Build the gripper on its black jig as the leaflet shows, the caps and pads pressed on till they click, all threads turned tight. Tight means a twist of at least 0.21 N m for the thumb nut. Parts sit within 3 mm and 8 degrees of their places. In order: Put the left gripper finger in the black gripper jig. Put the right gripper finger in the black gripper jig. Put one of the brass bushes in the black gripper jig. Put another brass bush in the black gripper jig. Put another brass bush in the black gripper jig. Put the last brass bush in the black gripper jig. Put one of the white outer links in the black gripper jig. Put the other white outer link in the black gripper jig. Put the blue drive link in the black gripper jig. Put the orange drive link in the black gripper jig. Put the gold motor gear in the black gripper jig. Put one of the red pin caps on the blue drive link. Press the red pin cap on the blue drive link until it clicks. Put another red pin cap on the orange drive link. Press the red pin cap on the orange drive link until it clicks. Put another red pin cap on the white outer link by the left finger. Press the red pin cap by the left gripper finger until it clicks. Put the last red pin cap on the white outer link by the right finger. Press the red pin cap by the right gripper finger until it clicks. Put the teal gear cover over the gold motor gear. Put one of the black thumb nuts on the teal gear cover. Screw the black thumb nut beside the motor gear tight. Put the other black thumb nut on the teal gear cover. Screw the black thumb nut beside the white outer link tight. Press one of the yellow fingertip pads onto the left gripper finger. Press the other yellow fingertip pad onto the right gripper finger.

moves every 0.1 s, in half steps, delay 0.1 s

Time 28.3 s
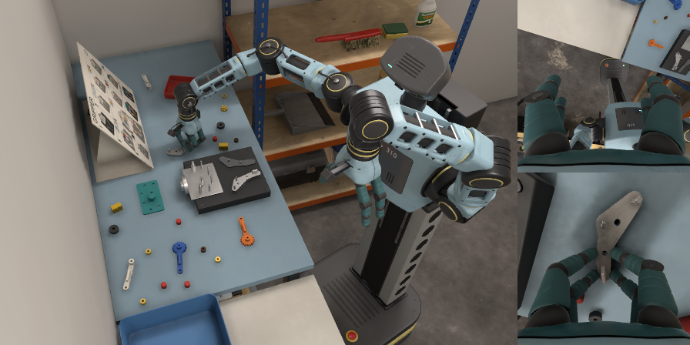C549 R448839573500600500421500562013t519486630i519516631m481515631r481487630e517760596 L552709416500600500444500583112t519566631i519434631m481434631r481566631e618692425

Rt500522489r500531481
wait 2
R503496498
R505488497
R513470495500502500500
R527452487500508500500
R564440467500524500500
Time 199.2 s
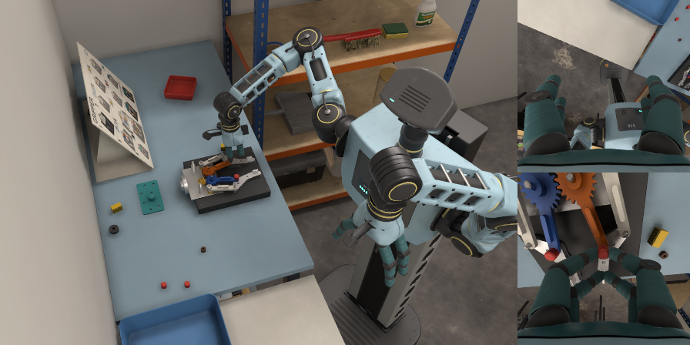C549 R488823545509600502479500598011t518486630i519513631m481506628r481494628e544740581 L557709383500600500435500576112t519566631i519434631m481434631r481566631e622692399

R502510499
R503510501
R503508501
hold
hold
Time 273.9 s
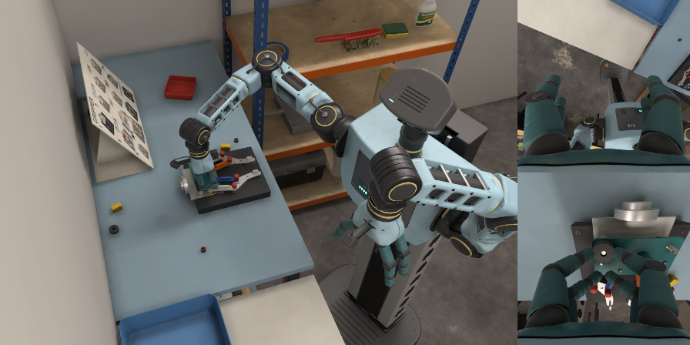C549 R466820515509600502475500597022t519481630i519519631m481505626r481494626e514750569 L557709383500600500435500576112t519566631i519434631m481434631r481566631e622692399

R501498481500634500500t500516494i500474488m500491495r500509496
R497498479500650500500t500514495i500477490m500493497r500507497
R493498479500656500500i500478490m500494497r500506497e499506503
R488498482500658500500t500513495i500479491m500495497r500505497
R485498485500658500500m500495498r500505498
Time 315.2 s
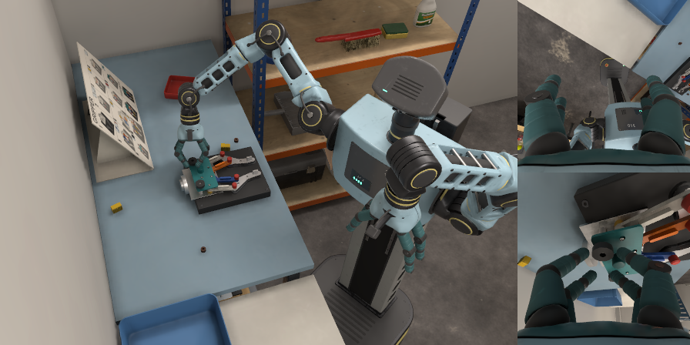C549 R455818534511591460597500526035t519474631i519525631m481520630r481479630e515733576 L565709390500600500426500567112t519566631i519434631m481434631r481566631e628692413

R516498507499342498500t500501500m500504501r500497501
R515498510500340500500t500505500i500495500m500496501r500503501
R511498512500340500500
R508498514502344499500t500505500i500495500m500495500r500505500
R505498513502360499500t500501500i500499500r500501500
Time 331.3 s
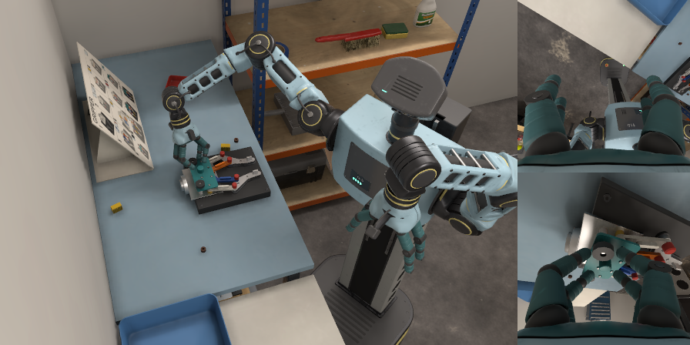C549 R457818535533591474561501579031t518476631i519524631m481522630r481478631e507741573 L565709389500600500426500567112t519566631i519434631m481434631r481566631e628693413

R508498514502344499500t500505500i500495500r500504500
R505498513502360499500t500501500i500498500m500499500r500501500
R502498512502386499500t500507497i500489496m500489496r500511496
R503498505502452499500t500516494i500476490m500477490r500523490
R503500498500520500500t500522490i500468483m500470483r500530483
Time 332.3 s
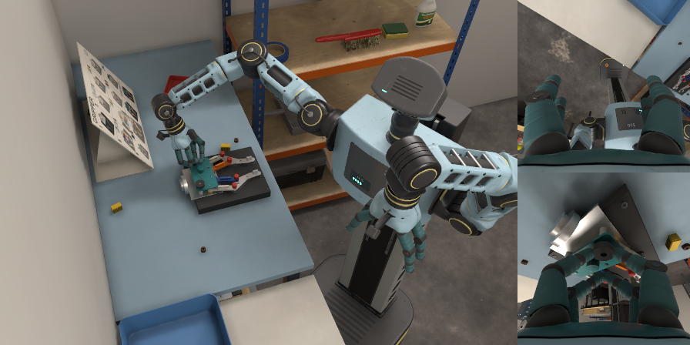C549 R457819535536591478552500586022t518481630i519519630m481506626r481495626e505742572 L566709389500600500426500567112t519566631i519434631m481434631r481566631e628692413

R491498491499662498500t500516494i500476490m500489495r500511495
R488498495499662498500t500515495i500478491m500492496r500508496e573442528
R488498500497660499500t500510496i500484494m500494497r500506497
R489498501497644499500t500504499i500494499m500498499r500502499
R492496502497616499500t500499500i500501500m500501500r500499500
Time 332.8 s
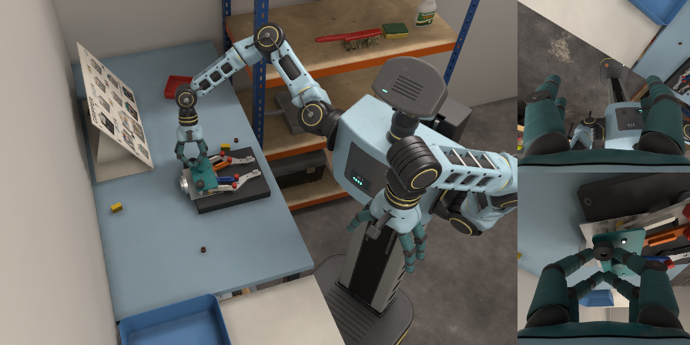C549 R454819533498591458600500495023t518480630i519520631m481506627r481494627e518730577 L566709389500600500426500567112t519566631i519434631m481434631r481566631e628692413

R498496501498550501500t500497500i500503500m500503500r500497500
R504496500498482501500t500496500i500505500m500504500r500495500
R512498500500416500500t501494500i500506500m500512502r500488502
R514498501500376500500t501498500i500503500m500513503r500486503
R515498503500354500500m500512503r500488503
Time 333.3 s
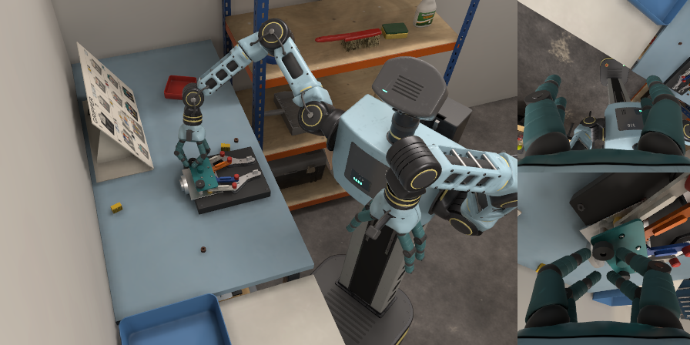C549 R454818533502591458600500505035t519474631i519526631m481517629r481484628e517731577 L566709390500600500426500567112t519566631i519434631m481434631r481566631e628692413

R516498505500346500500m500508502r500492502
R516498507500342500500
R514498508500340500500t500504500i500496500m500497501r500503501
R511498512500340500500r500503501
R508498514502344499500t500504500i500496500r500504500
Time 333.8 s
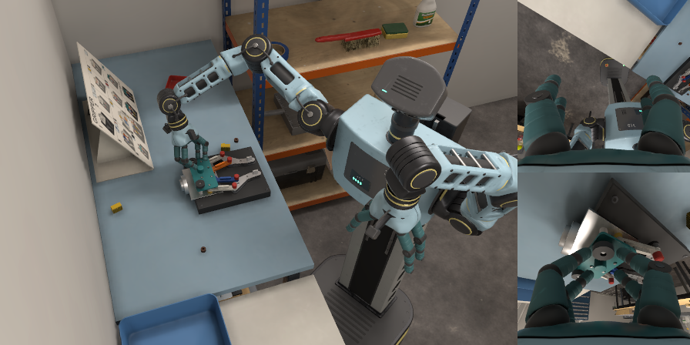C549 R458818535538591482542501591029t519478631i519523631m481521631r481479631e504742572 L565709389500600500426500567112t519566631i519434631m481434631r481566631e628692413

R505498513502360499500t500504500i500496500m500496500r500504500
R501498511502388499500t500499500i500496500
R503500505502452499500t500504499i500493498m500493498r500506498
R504500500502520499500t500513495i500480492m500481491r500518492e502510503
R503500494500584500500t500520492i500471486m500473485r500527486
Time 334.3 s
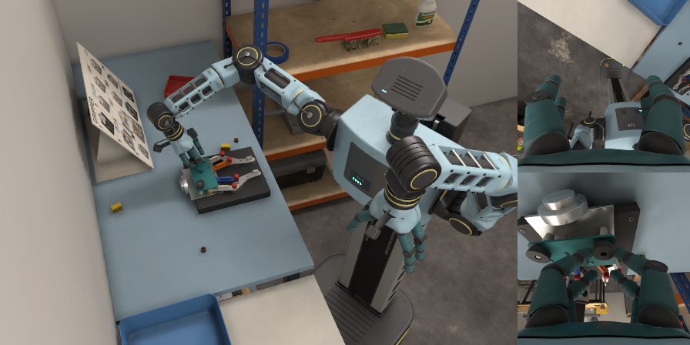C549 R458818537542591507483500599024t519480630i519520631m481511629r481488629e500747568 L566709389500600500426500567112t519566631i519434631m481434631r481566631e628692413

R503500489500624500500i500473487m500479488r500521489
R499498487500646500500m500486493r500514493
R496498489500658500500i500472486m500485492r500515492
R492498490499660498500i500473488m500486493r500514493
R491498491497662499500t500517493i500474488m500487493r500513493
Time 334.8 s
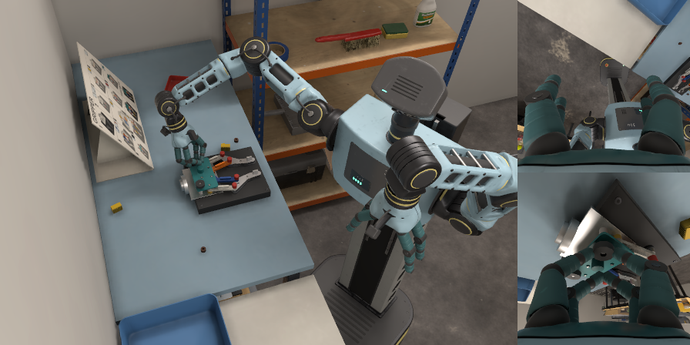C549 R457819534530591471569500572022t519481630i519519630m481505626r481494626e508740574 L566709389500600500426500567112t519566631i519434631m481434631r481566631e628692413

R488498495497662499500t500516494i500475489m500488494r500512494
R487498498497660499500t500512496i500481493m500491496r500509496
R489498501497644499500t500504499i500493498m500497499r500503499e558436506
R492498502497616499500t500499500i500501500m500501500r500499500e542444497
R499496503500550500500t500497500i500503500m500503500r500497500e518478499
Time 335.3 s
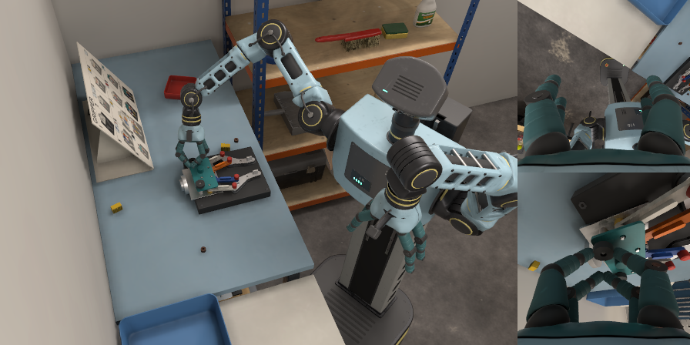C549 R453819533491591459598500479024t519479630i519520630m481506627r481493627e520728577 L566709389500600500426500567112t519566631i519434631m481434631r481566631e628692413

R504496500500482500500t500496500i500504500m500504500r500496500
R510496501500416500500
R514498501500376500500t500499500i500501500m500509501r500492501
R515498503500354500500i500501501m500511503r500490503
R516498505500344500500m500512503r500489503
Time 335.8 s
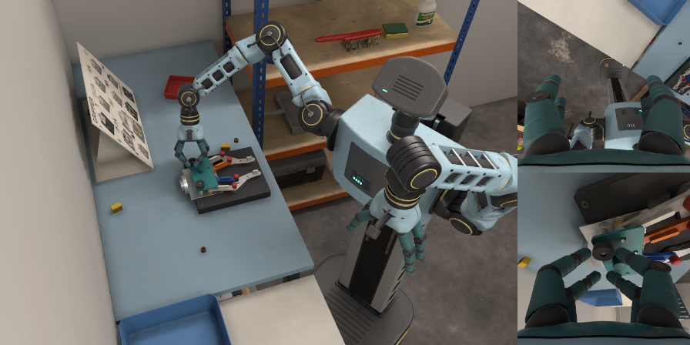C549 R455818534511591460597500525031t519476630i519523631m481515628r481485628e515734577 L565709390500600500426500567112t519566631i519434631m481434631r481566631e628692413

R515498506500342500500t500499501m500509503r500492503
R514498508500340500500t500503501i500495500m500499502r500501502
R511498512500340500500m500498501r500503501
R508498514500344500500t500505500i500495500m500496500r500504500
R505498513502360499500t500501500i500499500m500499500r500501500
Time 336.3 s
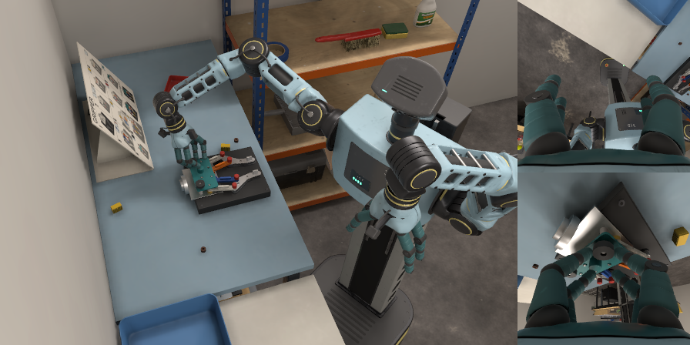C549 R458818536541591490522501598026t519479631i519521631m481519631r481481631e503744570 L565709389500600500426500567112t519566631i519434631m481434631r481566631e628692413

R502498512502382499500t500508497i500486495m500487495r500513495
R502498508502422499500t500517493i500474488m500476489r500524489
R502498503502458499500t500521491i500469484m500472485r500528485
Rt500518493i500471486m500483491r500517491
R503498501i500472487m500486493r500514493
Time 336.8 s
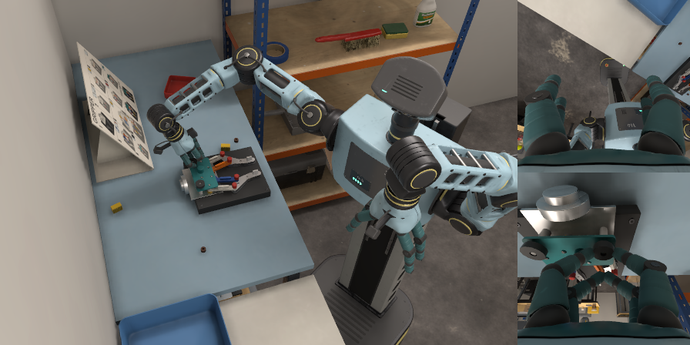C549 R458818538540591513469500595022t519481630i519519631m481506626r481495626e500747568 L566709389500600500426500567112t519566631i519434631m481434631r481566631e628692413

Rt500517494i500474488m500488494r500512494
Rt500516495i500475489m500489495r500511495
R503498498500516500500t500515495i500477490m500491496r500509495
R504500495498544501500t499514495i500478491m500492496r500508496
R505500493499582503500t499512496i500480492m500493497r500507497e511494512
R503500489499616503500i500481493m500495498r500505498
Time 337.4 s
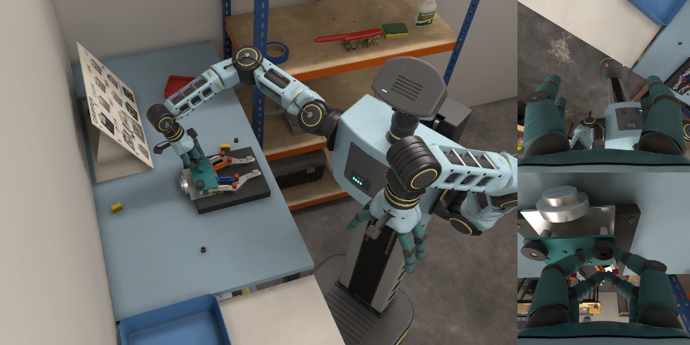C549 R458818537542591508480500598022t518481630i519519631m481506627r481494627e500747569 L565709389500600500426500567112t519566631i519434631m481434631r481566631e628692413

R500498488500640500500t500511497i500482494m500496498r500504498
R498498488499652498500t501510497i500483494m500496498r500504498
R496498489499658498500i500484494m500497498r500503498
R492498490497658499500t500509497i500485495m500498499r500503499
R490500494497660499500r500502499e569444530
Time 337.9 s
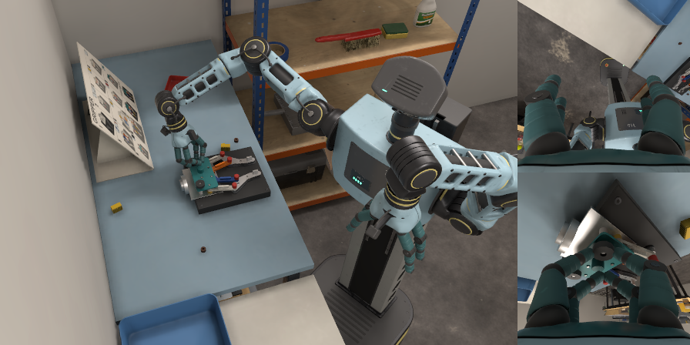C549 R457819534530591471570500572023t519480631i519519631m481507627r481494627e509739574 L566709389500600500426500567112t519566631i519434631m481434631r481566631e628692413

R489498497497660499500e574442525
R488498500497650499500t500505499i500492498m500499500r500501500
R491498500498632501500t501500500i500500499m500499500r500501500
R496498500498582501500t501498500i500502500m500502500r500498500
R502498499498514501500t500496500i500504500m500504500r500496500
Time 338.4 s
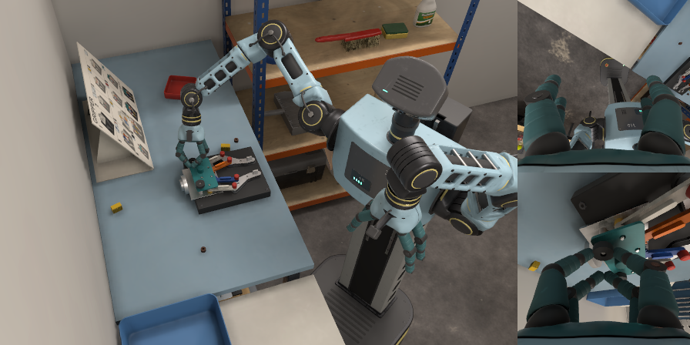C549 R453819533491591459598500478025t518479631i519520631m481507627r481493628e520727577 L566709389500600500426500567112t519566631i519434631m481434631r481566631e628692413

R507498501500446500500t500495500i500505500m500511501r500488501
R512498500500392500500m500513502r500487502
R515498503500362500500t500499500i500502500m500512503r500488503
R515498503500348500500r500492502
R516498505500342500500m500505501
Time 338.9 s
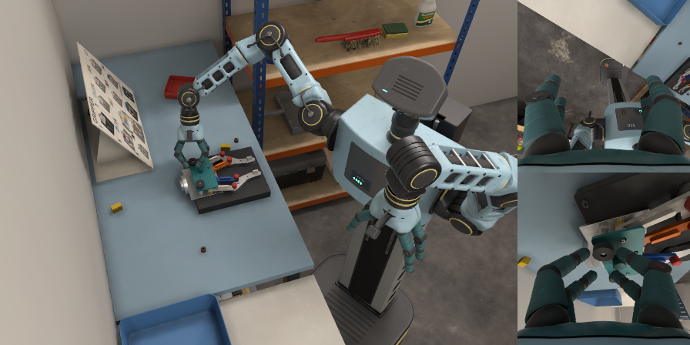C549 R455819533511591459597500526034t518474631i519525631m481521630r481479630e513736576 L565709390500600500426500567112t519566631i519434631m481434631r481566631e628692413

R514498508500340500500m500503501r500497501
R513498511500340500500t500505500i500496500m500497501r500504501
R510498513502340499500r500504500
R506498515502352499500t500505500i500496500m500495500r500505500
R503498514503368501500t500504500i500496500m500496500r500504500
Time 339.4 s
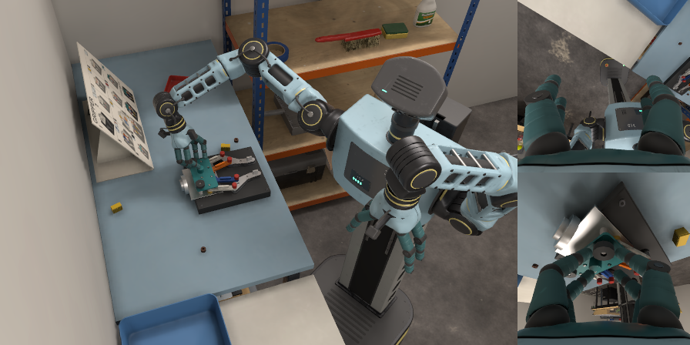C549 R458819536541591490521501598027t518479631i519522631m481521631r481479631e502745570 L565709389500600500426500567112t519566631i519434631m481434631r481566631e628692413

R502498508502418499500t500503499i500495498m500494498r500506498
R504500503502486499500t500512495i500481493m500482493r500518493
R504500495500554500500t500520491i500470486m500472486r500527486e507502508
R502500492500608500500t500520491i500469485m500476487r500524487
R500498488500638500500t500518493i500472487m500486492r500514492
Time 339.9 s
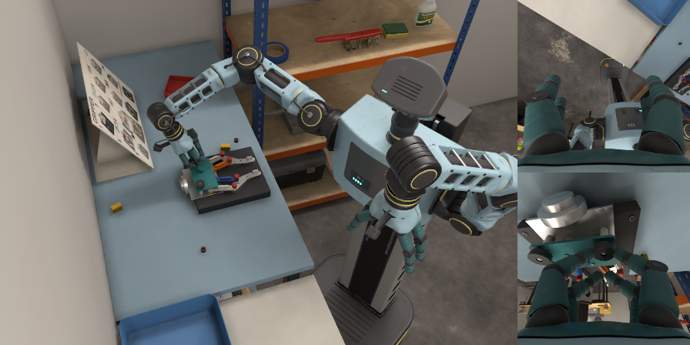C549 R458819537542591502494500600022t518481630i519519630m481506626r481495626e501746569 L566709389500600500426500567112t519566631i519434631m481434631r481566631e628692413

R498498488500654500500t500516494i500474488m500488494r500511494
R494498490500660500500i500476489m500489494
R492498490498662501500t500515494i500477490m500490495r500509495
R490496494497662499500t500514495m500491496r500509496
R489496497497662499500i500478491r500508496
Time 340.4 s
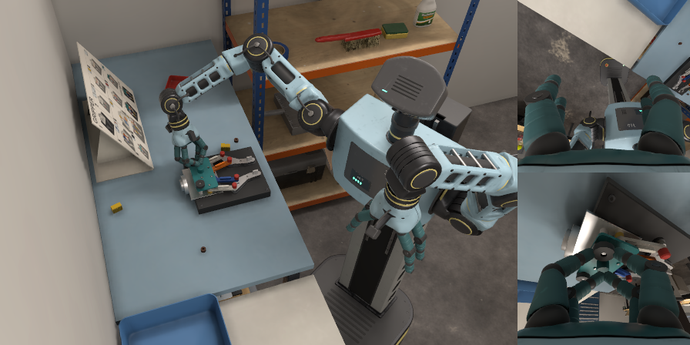C549 R456819534523591466583500556022t518481630i519519630m481506626r481495626e512737576 L566709389500600500426500567112t519566631i519434631m481434631r481566631e628692413

R488498500497652499500t500507498i500489496m500496498r500504498e564438512
R491496500497634499500t500501500i500501500m500500499r500500499
Rt500498500i500502500m500502500r500498500
R503496501497516499500t500496500i500504500m500504500r500496500
R507498501498448501500i500504500m500504500
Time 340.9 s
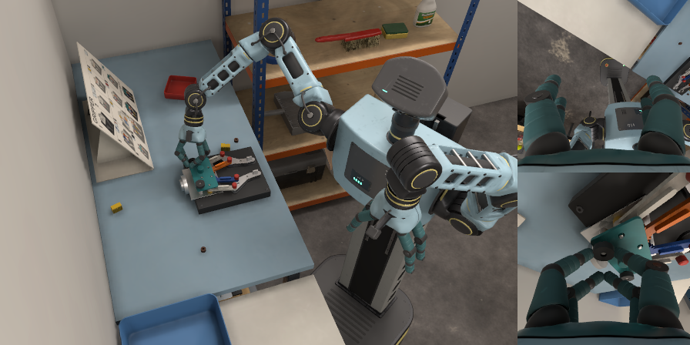C549 R453819533488591460596500472026t518478631i519521630m481508627r481492626e521727577 L566709389500600500426500567112t519566631i519434631m481434631r481566631e628692413

R512498500500394500500i500502500
R514498501500364500500m500509502r500491502
R515498503500348500500m500511503r500489503
R515498506500342500500t501499501i500501501m500511504r500489504
R514498508500342500500m500508503r500492503
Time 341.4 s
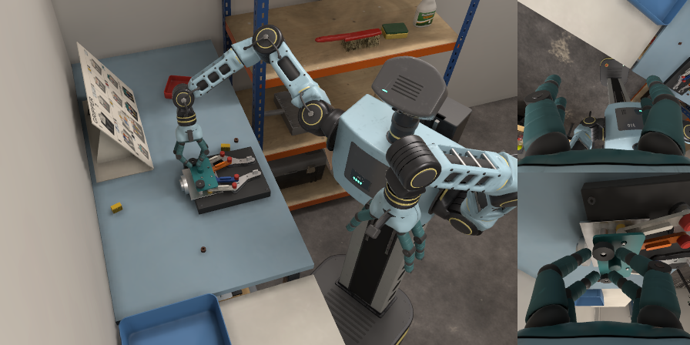C549 R456819534519591463589500546032t518476630i519524630m481518629r481482628e511738575 L565709390500600500426500567112t519566631i519434631m481434631r481566631e628692413

R513498511500342500500t500504501i500496501m500499502r500501502
R510498515502342499500t500505500i500495500r500503501
R506498515502350499500t500506500i500494500m500495500r500504500
R503498514503368501500t500504499i500495499m500496499r500504499
R502498508502418499500t500511496i500485495m500486495r500514495
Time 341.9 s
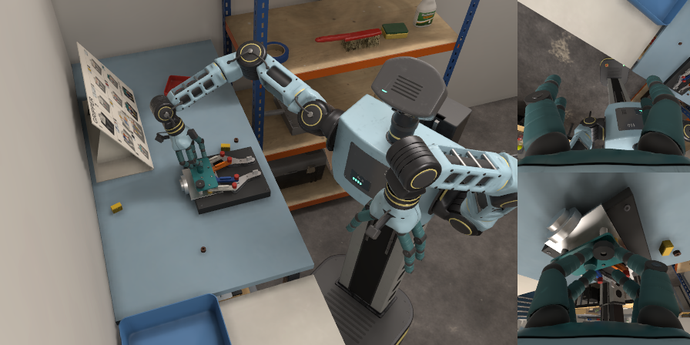C549 R458819537542591499502501600025t519479632i519521632m481519631r481482631e501746569 L565709389500600500426500567112t519566631i519434631m481434631r481566631e628692413

R504500503500486500500t500517493i500475489m500477490r500523490
R504500495500554500500r500519491e509498509
R502500492500608500500t500515495i500477491m500490496r500510496
R500498488500638500500t500513496i500481493m500495498r500505498
R498498488500654500500t500511497i500483494m500497499r500503499
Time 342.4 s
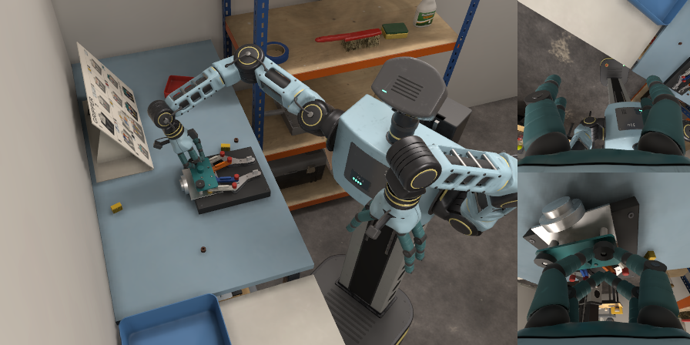C549 R458819536542591495512500599022t519481631i519519631m481506627r481494627e503745570 L566709389500600500426500567112t519566631i519434631m481434631r481566631e628692413

R494498490500660500500t500510497i500486495m500499500r500501500
R492498490499662498500t500509497i500488496m500501500r500499500e566452537
R490498494497664499500t500507498i500490497m500502501r500498501
R489498497497664499500i500491497m500503501r500497501
R490498499497654499500t500503499i500495499m500501500r500499500
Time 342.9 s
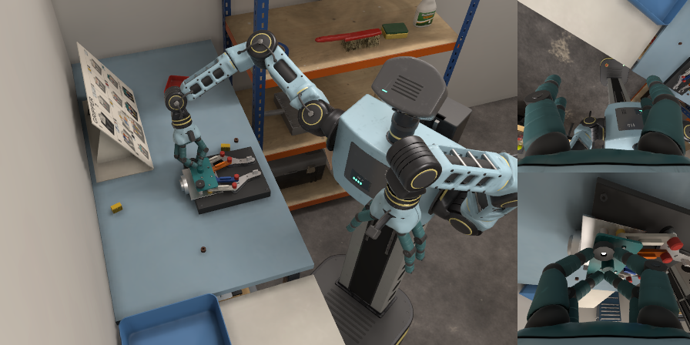C549 R455819533515591462593500537023t518481631i519520631m481508628r481492628e515735577 L566709389500600500426500567112t519566631i519434631m481434631r481566631e628692413

R491498500497634499500t501500500i500499500m500499500r500501500
Rt500498500i500502500m500501500r500499500
R501496502497516499500t500496500i500504500m500503500r500497500
R507496501498448501500t500494500i500507500m500511501r500489501
R512498500498394501500i500504500m500513502r500488502
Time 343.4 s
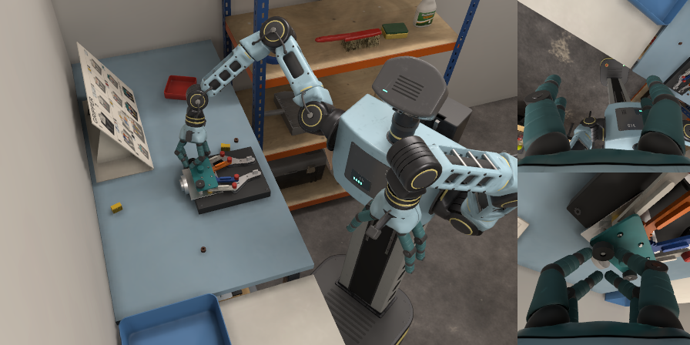C549 R453819533490591459597500476030t518477631i519523631m481510628r481490628e520729577 L566709389500600500426500567112t519566631i519434631m481434631r481566631e628692413

R514498501500364500500t500499500i500501500m500511502r500489502
R515498503500348500500m500507502r500492502
R516498505500344500500m500504501
R516498507500342500500t500501500m500503501r500497501
R513498511500342500500t500505500i500495500m500496501r500504501
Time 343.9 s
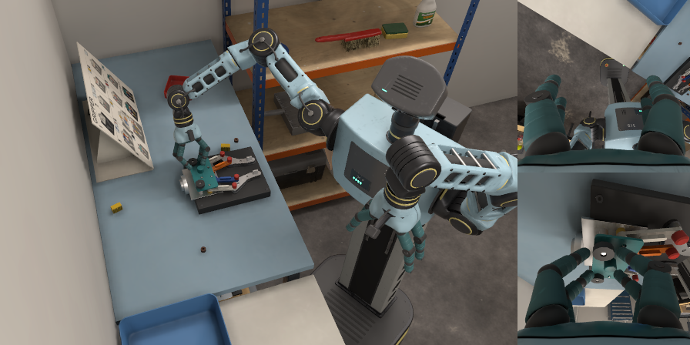C549 R456819534527591468576501564034t519474631i519525631m481523631r481476631e508740574 L565709389500600500426500567112t519566631i519434631m481434631r481566631e628692413

R510498515502340499500t500505500m500496500r500504500
R506498515502350499500t500505500i500495500m500495500r500505500
R502498512502368499500t500502499i500497499m500496499r500503499
R500498509502402499500t500511496i500484494m500484494r500516494
R503498505503442501500t500519492i500472487m500473487r500526487
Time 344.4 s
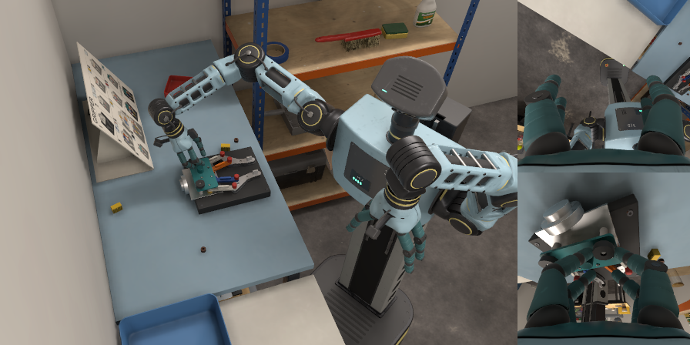C549 R458819537542591506485501599025t519479631i519521631m481518631r481482630e500747568 L565709389500600500426500567112t519566631i519434631m481434631r481566631e628692413

Rt500522490i500467483m500471484r500529484
R503498501501490502500t500520491i500469484m500483490r500517490
R503498501t500520492i500470486m500485492r500515493
Rt500518493i500472487m500487493r500513494
Ri500473487m500488494r500512494
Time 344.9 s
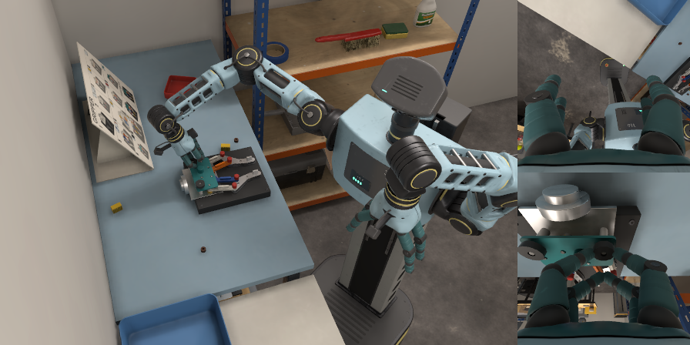C549 R458819538540591514467500595022t519481630i519519631m481505626r481494626e500747568 L566709389500600500426500567112t519566631i519434631m481434631r481566631e628692413

R503498501500506500500t500516494i500475489m500489495r500510495
R503498498500530500500t500515495i500476490m500490496e502506503
R504498495499564498500m500491495r500509496
R502498492499602498500t500515495i500477490m500491495r500508496
R500498488500630500500t500514496i500479492m500493497r500507497
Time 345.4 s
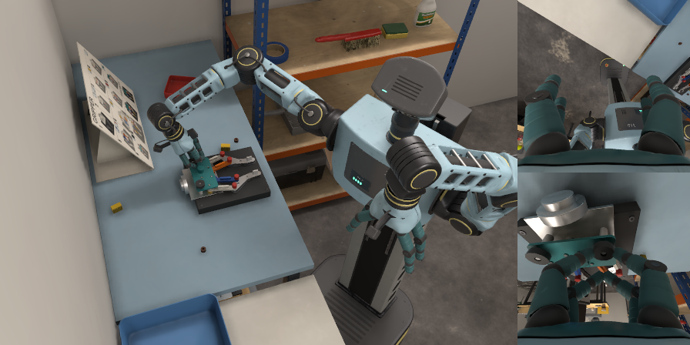C549 R458819537542591502494500600022t519481630i519519631m481505627r481494626e501747569 L565709389500600500426500567112t519566631i519434631m481434631r481566631e628692413

R498498488500648500500t500513496i500480492m500494497r500506497
R496498489500656500500t500512496i500481493m500495498r500505498
R492498490500660500500t500511496i500482493m500496498r500504498e562454537
R492498493499662498500t500510497i500484494m500497499r500502499
R488498495497662499500i500485495m500498499
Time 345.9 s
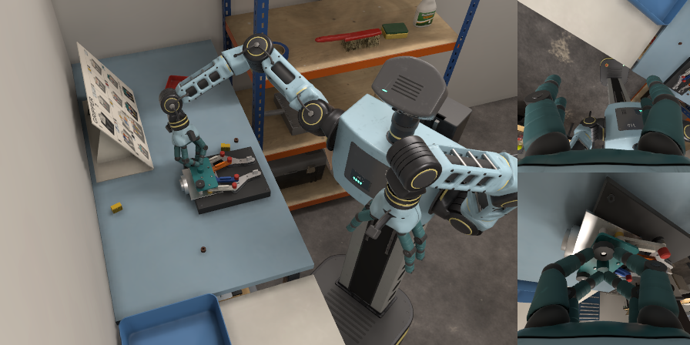C549 R456819534523591466583500555022t518481631i519519631m481506627r481493627e510739575 L566709389500600500426500567112t519566631i519434631m481434631r481566631e628692413

R487498498497658499500t500507498i500489496m500499499r500501499
R489498501498642501500t500503499i500496499m500499500r500501500
R492498502498614501500t500499500i500501500m500501500r500499500
R499498503498550501500t500497500i500503500m500503500r500497500
R504498500498480501500t500495500i500505500m500505500r500495500
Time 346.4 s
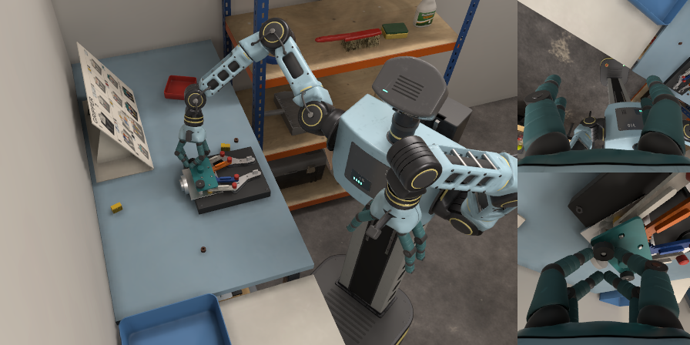C549 R453819533488591460596500471026t518479631i519521631m481508627r481492627e520727577 L566709389500600500426500567112t519566631i519434631m481434631r481566631e628692413

R511498499500416500500t500494500i500506500m500513502r500488502
R514498501500376500500t500498500i500502500m500513503r500487503
R515498503500354500500m500511503r500489503
R516496505500344500500m500507502r500493502
R516496507500342500500
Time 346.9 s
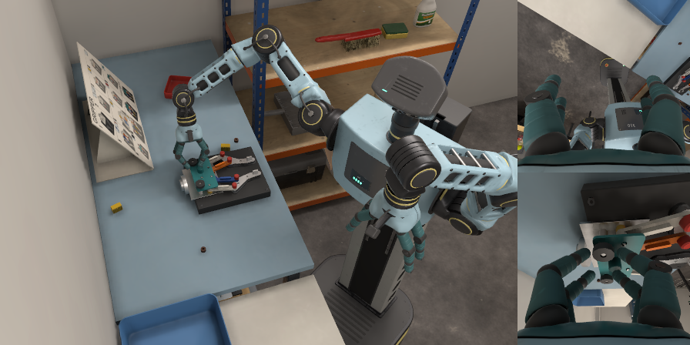C549 R456819534519591463589500546033t518475631i519525631m481522630r481478630e512737576 L565709390500600500426500567112t519566631i519434631m481434631r481566631e628692413

R515498510500340500500t500504501i500496501m500496501r500503501
R511500512500340500500t500504500i500496500m500496500
R508500514500344500500t500505500i500495500m500495500
R505498513502360499500t500502500i500498500m500498500r500501500
R502498512502388499500t500508498i500489497m500489497r500511497
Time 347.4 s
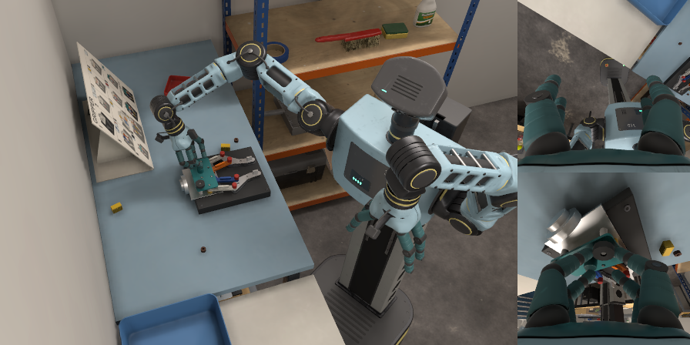C549 R458819537542591498502501600026t518479631i519521631m481519631r481480631e501746569 L565709389500600500426500567112t519566631i519434631m481434631r481566631e628692413

R503498505502452499500t500516494i500476490m500477490r500523490e489518492
R503500498500520500500t500522490i500468483m500470483r500530484
R503500494500584500500t500519492i500472486m500481490r500519490
R501498490500624500500t500518493i500474488m500488494r500512494
R498498488500646500500t500516494i500476490m500491496r500509496
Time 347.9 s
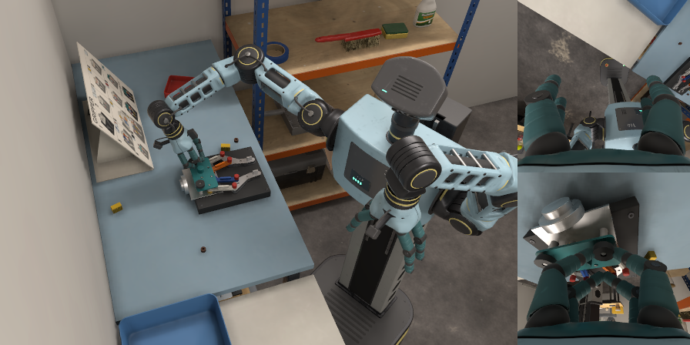C549 R458819536542591494512501599022t518481630i519519630m481505626r481494626e502746570 L566709389500600500426500567112t519566631i519434631m481434631r481566631e628692413

R496498489500656500500t500515495i500478491m500492496r500508496
R492498490500660500500t501514496i500479492m500493497r500507497e562454537
R491498491499662498500t501513496i500480493m500494498r500506498
R488498495499662498500t500512496i500482493m500495498r500505498
R487498498497660499500t500509498i500487496m500497499r500503499
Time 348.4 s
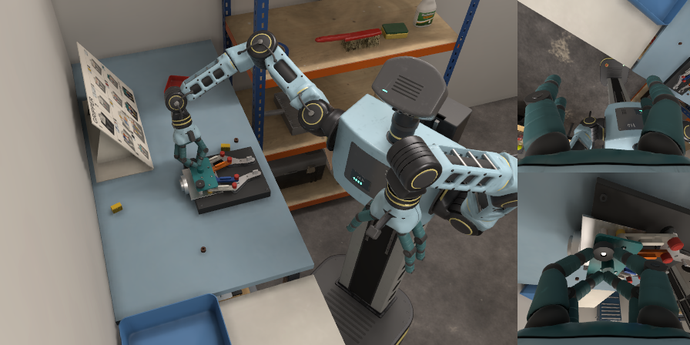C549 R455819533515591461593500536022t518481631i519519631m481505627r481493627e513737576 L566709389500600500426500567112t519566631i519434631m481434631r481566631e628692413

R489498501497644499500t500503499i500495498m500499499r500501499
R492498502497616499500t500499500i500501500m500501500r500499500
R498498501497550499500t500497500i500503500m500503500r500497500
R504500500498482501500t500495500i500505500m500505500r500495500
R510500501498416501500t500494500i500506500m500513502r500489502
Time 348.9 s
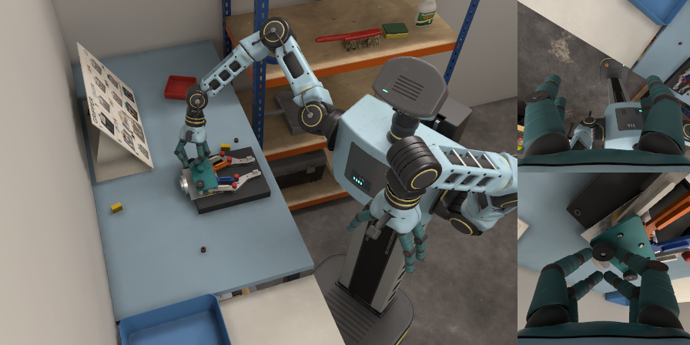C549 R453819533490591459597500475029t518477631i519522631m481509627r481490627e520728577 L566709389500600500426500567112t519566631i519434631m481434631r481566631e628692413

R514500501500376500500t500497500i500503500m500514503r500488503
R515498503500354500500t501500500m500512503r500489503
R516498505500344500500i500499500m500508502r500493502e432564476
R516498507500342500500t500501500m500507502r500495501e431564470
R511500517501340502500t500505500i500495500m500498501r500503501
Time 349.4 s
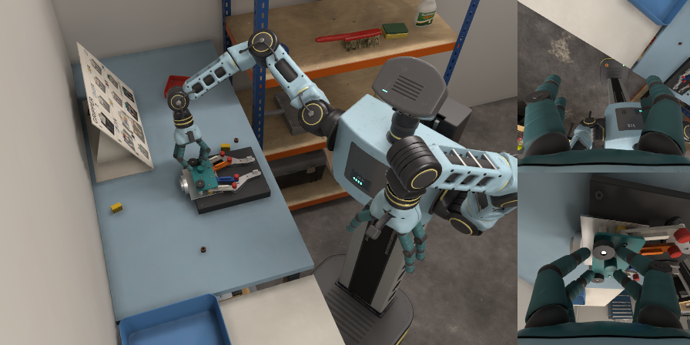C549 R457819532527591467577500564034t519475631i519525631m481524631r481477631e509740574 L566710388500600500426500567112t519566631i519434631m481434631r481566631e628692413

R503502526500340500500i500495500
R503504521500344500500t500505500i500495500m500495500
R503500514502360499500t500505500i500495500m500495500r500506500
R508502510503382501500t500501500i500495500m500495500r500507499
R506502506503420501500i500500499m500495500r500506500
